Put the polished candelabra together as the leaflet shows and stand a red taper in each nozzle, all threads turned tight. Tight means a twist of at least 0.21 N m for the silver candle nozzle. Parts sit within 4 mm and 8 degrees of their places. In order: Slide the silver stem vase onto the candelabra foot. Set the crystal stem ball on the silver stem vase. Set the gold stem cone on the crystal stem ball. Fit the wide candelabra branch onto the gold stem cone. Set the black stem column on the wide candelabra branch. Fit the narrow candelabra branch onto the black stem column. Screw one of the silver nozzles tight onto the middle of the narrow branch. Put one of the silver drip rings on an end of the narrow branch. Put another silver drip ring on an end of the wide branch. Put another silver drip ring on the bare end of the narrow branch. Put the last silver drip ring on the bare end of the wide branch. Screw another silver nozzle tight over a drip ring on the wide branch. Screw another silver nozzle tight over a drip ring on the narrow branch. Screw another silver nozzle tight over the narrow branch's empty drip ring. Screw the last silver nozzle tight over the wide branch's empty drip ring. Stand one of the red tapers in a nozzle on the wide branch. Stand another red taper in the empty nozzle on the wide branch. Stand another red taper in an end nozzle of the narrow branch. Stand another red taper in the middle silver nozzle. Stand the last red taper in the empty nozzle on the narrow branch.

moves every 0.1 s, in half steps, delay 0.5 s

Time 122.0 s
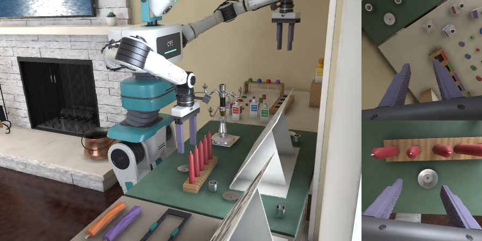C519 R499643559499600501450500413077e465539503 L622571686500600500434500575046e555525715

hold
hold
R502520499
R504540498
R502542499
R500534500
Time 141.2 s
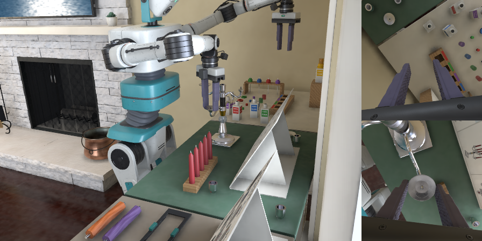C519 R525613597500600500556500417054e498539527 L622571686500600500434500575046e555525715

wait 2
R501480497500498500508
R500460491500496500500
R497462466500492500500
R493472435500488500500
R494488412500484500500
R495502401500482500500
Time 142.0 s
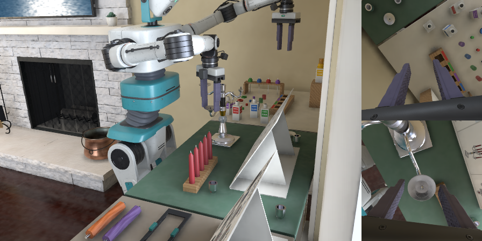C519 R525613596499600500557500418069e498540527 L622571686500600500434500575046e555525715

R498512397500482500500
R501518398498480501500e432518450
R505524398498480501500e437518459
R509528401498482501500e443518467
R511532402498482501500e450520475
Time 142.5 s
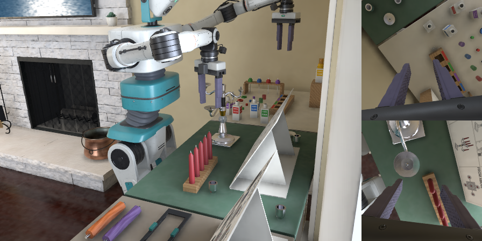C519 R524606581500600500565500424077e489537517 L622571686500600500434500575046e555525715

R512536404500480500500e455520479
R515538405500480500500
R517540406497482499500
R520542407497482499500
R522544410500480500500
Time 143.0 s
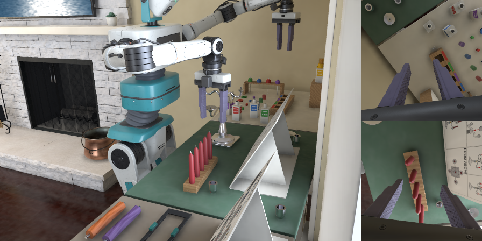C519 R525612552500600500578500437077e470543504 L622571686500600500434500575046e555525715

R524548411500480500500
R527550412499480498500
R528550414497480499500
R531552417497482499500
R533554420499482498500
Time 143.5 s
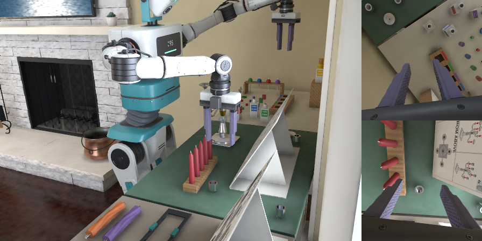C519 R530623526499600500588501453077e460549500 L622571686500600500434500575046e555525715

R536556421499480498500
R538556425499482498500
R539556433497486499500
R533546449497492499500
R526530466
